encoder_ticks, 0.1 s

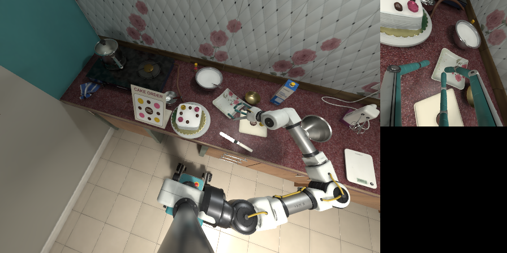R joints 88 65 -77 108 -86 55 -106, 608 -129 160, 44 51 -74, 82 -56 10, 32, tips 0 -50 200, 8 5 200, -7 5 200. Torso joints 281. Base. Camera 113 9 959, 34 12 -93, 32 -95 -1
3052,2783,1169,3273,1070,2673,839,32,0,-50,200,8,5,200,-7,5,200,281,0,0,2048

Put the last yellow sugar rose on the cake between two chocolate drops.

3016,2865,1147,3222,1133,2629,712,32,0,-50,200,8,5,200,-7,5,200,279,0,0,2048
